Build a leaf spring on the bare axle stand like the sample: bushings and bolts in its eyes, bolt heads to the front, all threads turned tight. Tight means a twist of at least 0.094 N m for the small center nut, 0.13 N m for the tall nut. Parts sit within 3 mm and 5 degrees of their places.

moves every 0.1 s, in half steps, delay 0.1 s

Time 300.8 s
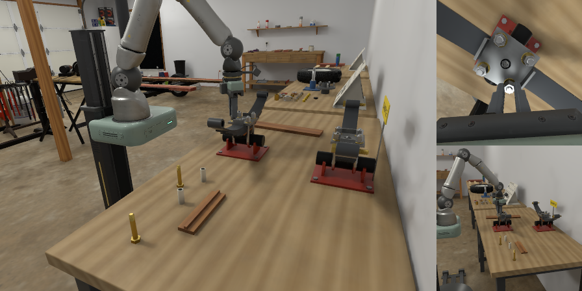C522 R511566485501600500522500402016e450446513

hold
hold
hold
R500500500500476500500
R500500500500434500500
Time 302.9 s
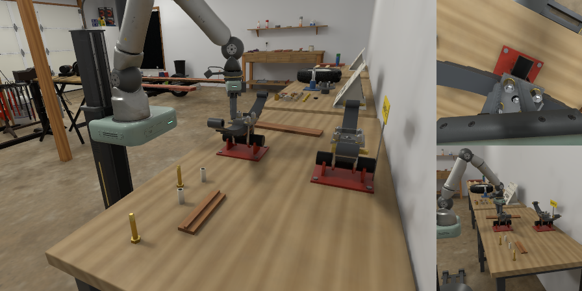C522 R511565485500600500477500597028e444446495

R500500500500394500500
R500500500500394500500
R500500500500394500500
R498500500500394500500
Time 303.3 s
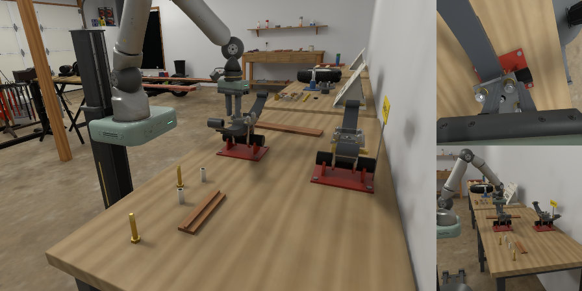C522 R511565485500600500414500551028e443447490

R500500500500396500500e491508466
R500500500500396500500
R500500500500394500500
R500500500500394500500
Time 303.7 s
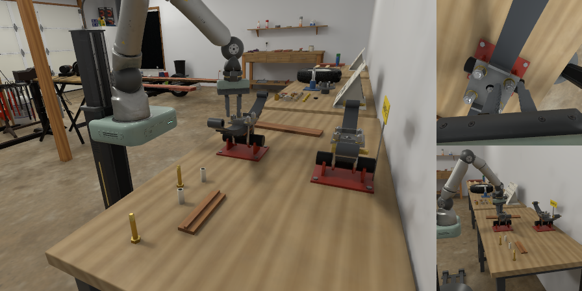C522 R511565485500600499404500474028e441449482

R500500500500418500500
R500500500500462500500
hold
R500500500500500500500
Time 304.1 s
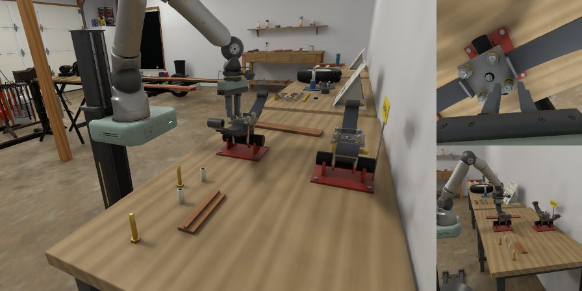C522 R511565485500600499426500432028e440450479

R500500498500500500472
hold
hold
hold
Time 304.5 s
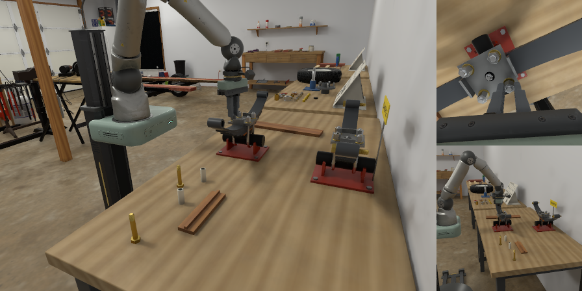C522 R511565485500600499427500432016e440450479

R500500500500524500500
R500502500500568500500
R500502500500596500500
R500502500500604500500
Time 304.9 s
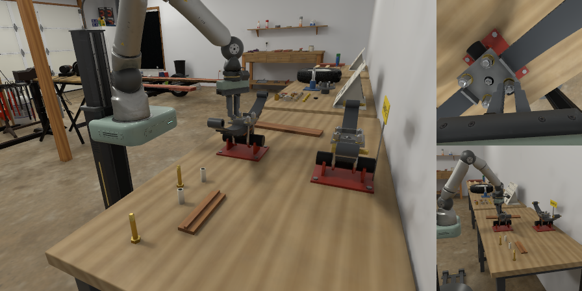C522 R511565485500600500408500460016e441449481

R500502500500606500500
R500502500500606500500
R500502500500606500500
R500502500500606500500
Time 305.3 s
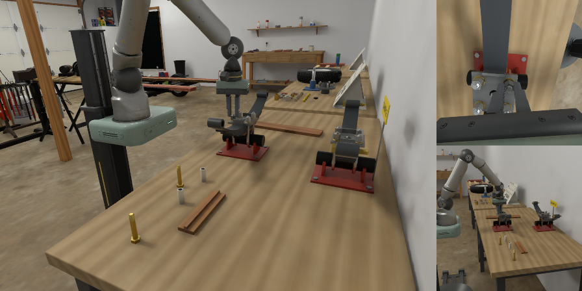C522 R511565485500600500408500538016e442447488

R500502500500606500500
R500502500500606500500
R500502500500606500500
R500502500500606500500
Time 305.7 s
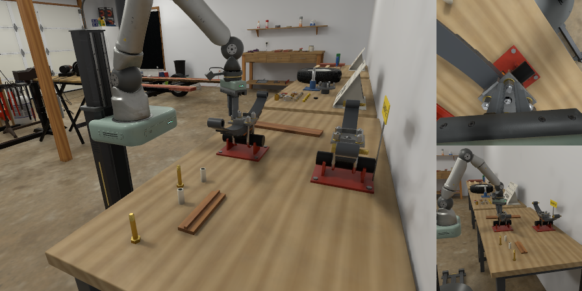C522 R511565485500600500474500596016e444446495

R500502500500604500500
R500502500500606500500
R500502500500606500500
R500502500500606500500
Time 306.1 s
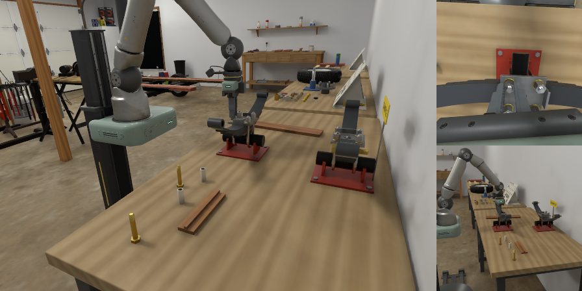C522 R511565485500600500551500586016e446445500

R500502500500606500500
R500502500500604500500
R500502500500606500500
R500502500500606500500e504500511
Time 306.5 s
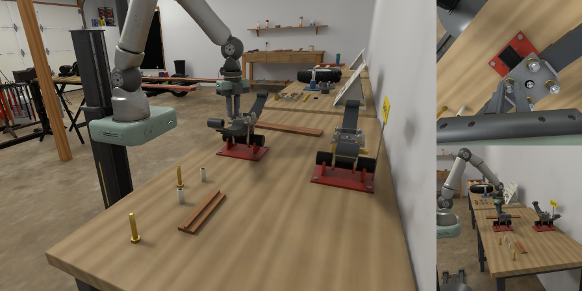C522 R511565485500600500597500523016e447445505

R500502500500606500500
R500502500500606500500
R500502500500606500500
R500502500500604500500
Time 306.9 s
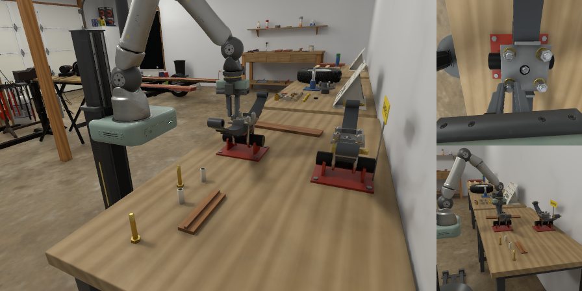C522 R511565485500600500589500454016e448445507

R500502500500604500500
R500502500500606500500
R500502500500582500500
R500502500500540500500
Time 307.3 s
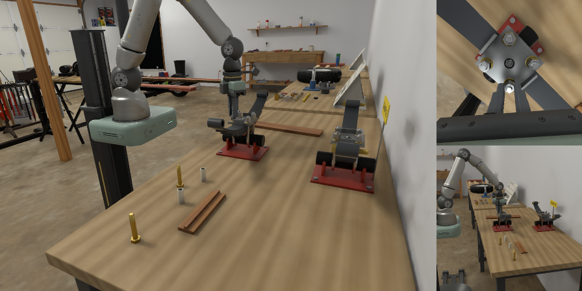C522 R511565485500600500526500403016e450446512

hold
hold
R500500500500498500512
hold
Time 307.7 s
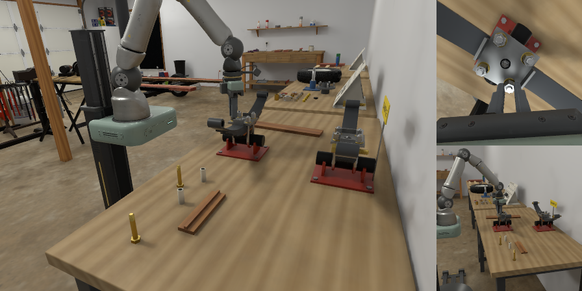C522 R511565485500600500521500402021e450446513

R500500500500492500500
R500500500500456500500
R500500500500416500500
R500500500500396500500
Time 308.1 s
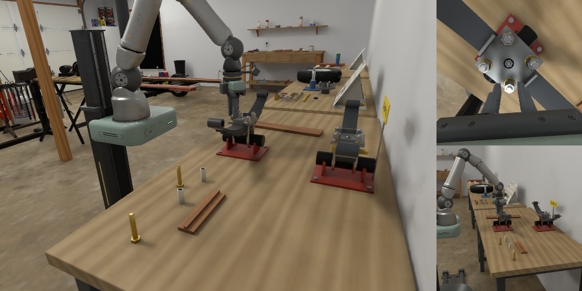C522 R511565485500600500552500415028e449446511

R500500500500394500500
R500500500500394500500
R500500500500394500500
R500500500502394500500
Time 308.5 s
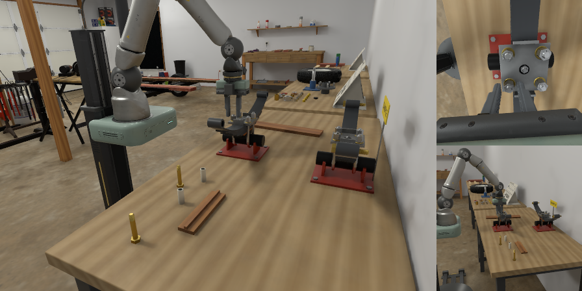C522 R511566485500600500598500479028e448445507

R500500500502394500500
R500500498500396500500
R500500500500394500500
R500500500500394500500
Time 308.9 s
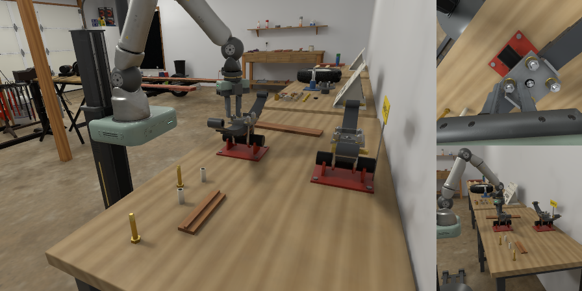C522 R511565485500600500583500556028e447445502

R500500500500396500500
R500500500500394500500
R500500500500394500500
R500500500500394500500e492504473
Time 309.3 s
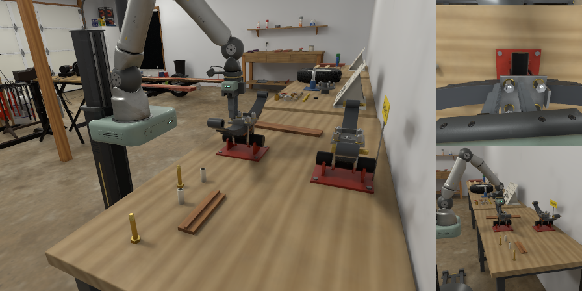C522 R511565485500600500517500598028e445446498

R500500500500394500500
R500500498500396500500
R500498500500396500500
R500500500500394500500
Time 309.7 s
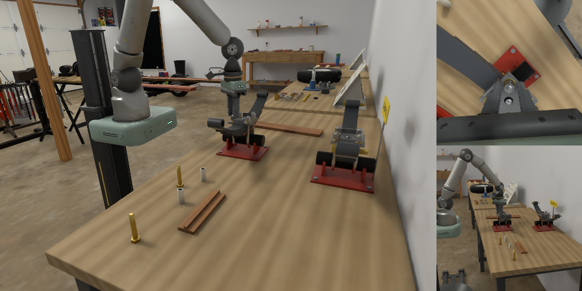C522 R511565485500600500441500581028e444447493

R500500500500394500500
R500500500500394500500
R500500500500394500500
R500500500500394500500
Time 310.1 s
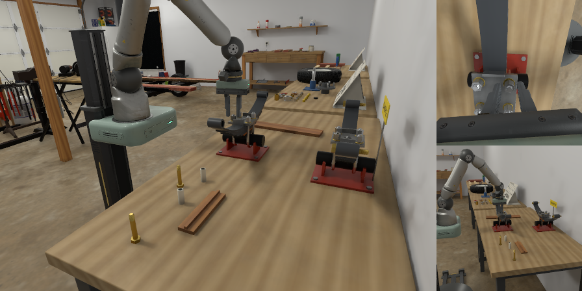C522 R511565485500600499401500513028e442448487

R500500500500396500500
R500500500500396500500
R500500500500402500500
R500500500500438500500
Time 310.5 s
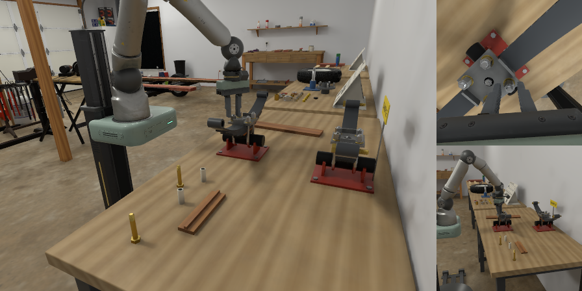C522 R511565485500600499415500447028e441449482

R500500500500478500500
hold
R500500500500500500472
hold
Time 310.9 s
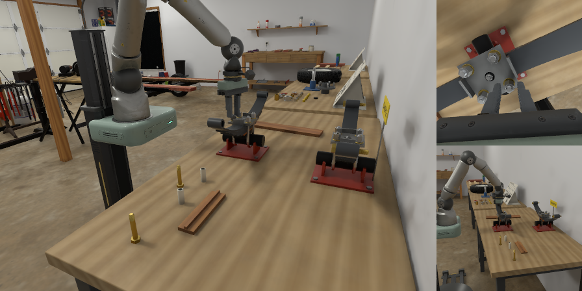C522 R511565485500600499427500432019e440450480

hold
hold
R500500500500508500500
R500500500500548500500
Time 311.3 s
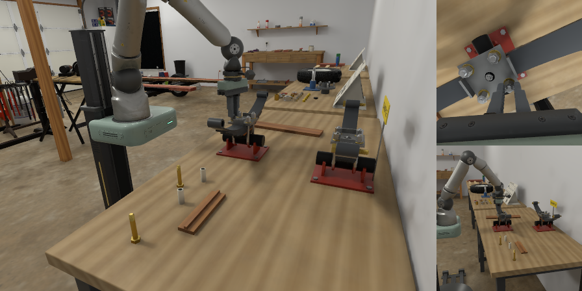C522 R511565485500600499426500433016e440450480

R500500500500588500500
R500500500500606500500
R500500500500608500500
R500500500500608500500
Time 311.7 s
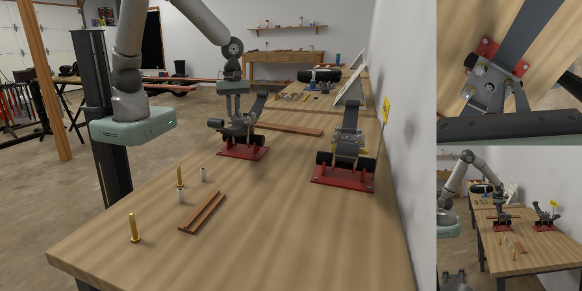C522 R511565485500600500400500491016e442448485

R500500500500610500500
R500500500500610500500
R500500500500610500500
R500500500500610500500
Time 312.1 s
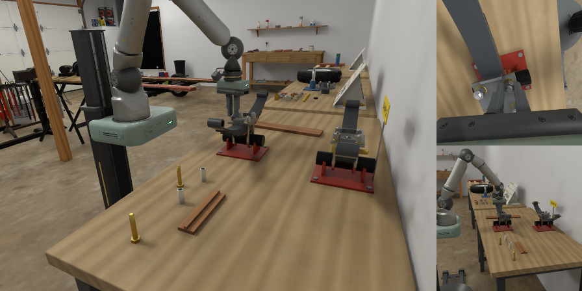C522 R511565485500600500426500568016e443447491

R500500500500608500500
R502500500500608500500e506498515
R502500500500610500500
R502500500500610500500
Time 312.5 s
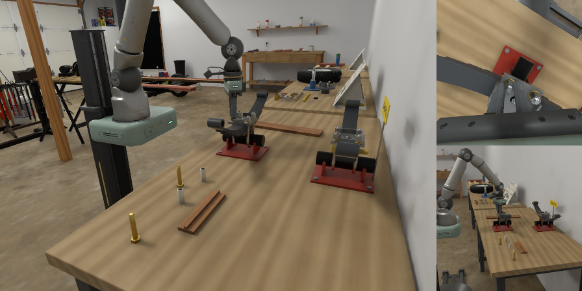C522 R511565485500600500501500600016e445446496

R502500500500608500500
R500500500500608500500
R500500498500610500500
R500500498500610500500
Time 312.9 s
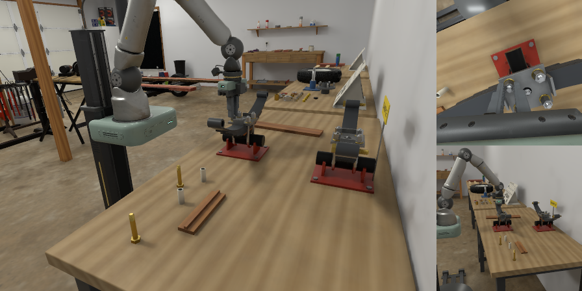C522 R511565486500600500581500559016e446445502

R500500498500608500500
R500500498500608500500
R500500498500610500500
R500500498500610500500
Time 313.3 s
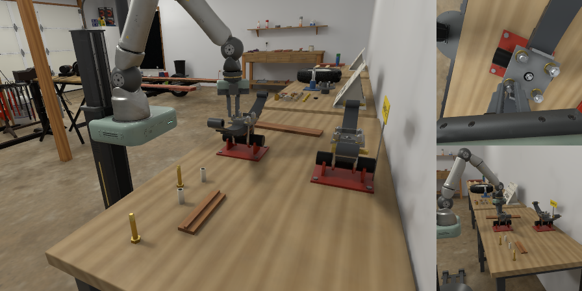C522 R511565486500600501600500490016e447445505

R500500498500610500500
R500500498500610500500
R500500500500602500500
R500500500500564500500
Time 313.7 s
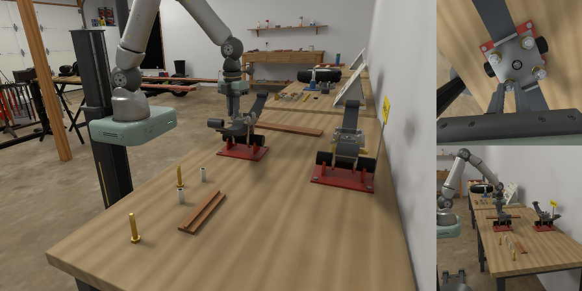C522 R511565485501600501554500416016e449446511

R500500500498526500500
hold
hold
R500500500500502500512
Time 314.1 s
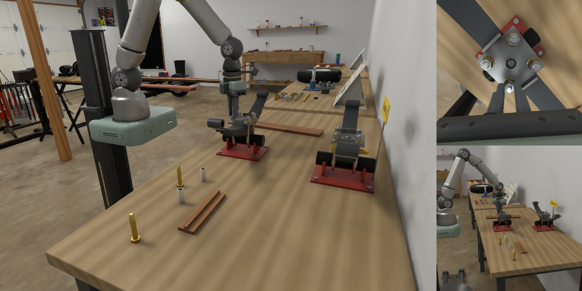C522 R511565485501600500545500411016e449446512

hold
hold
hold
R500498500
R498484500500498500500
